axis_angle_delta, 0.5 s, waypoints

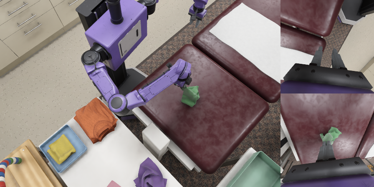R 510 -19 965, 11 18 -98, -4 98 18, 2. L 329 407 941, 0 0 -100, -100 0 0, 32. Base. Camera 654 -547 2024, -26 30 -92, 80 60 -4

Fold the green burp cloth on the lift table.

right position: -2.2 -7.2 -6.4; rotation: -0.34 0.82 -0.46 2.2; gripper: 0.0
left position: 0.0 0.0 0.0
base: 0.0 0.0 0.0
